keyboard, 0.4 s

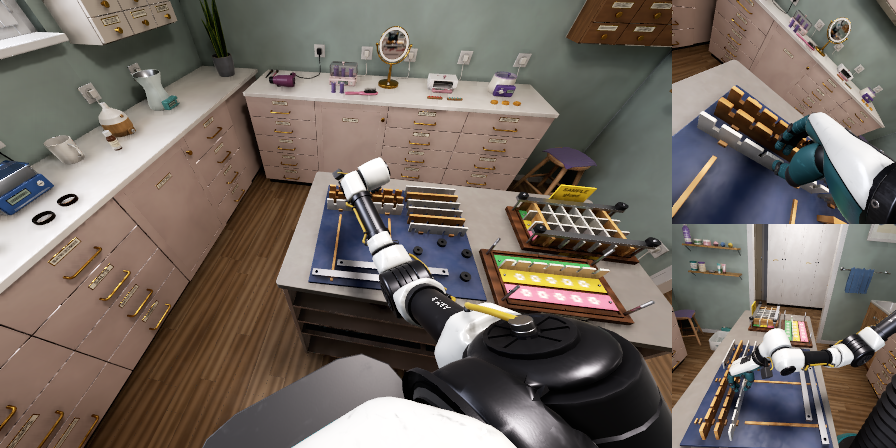R 103 588 651, 1 100 6, 12 -6 99, 14, tips 15 32 124, 24 61 125, 6 62 125, -10 40 66, -21 39 60. Base. Head -26 48. Camera 674, 0 75 67, 100 0 0

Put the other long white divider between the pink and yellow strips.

> f15 k1
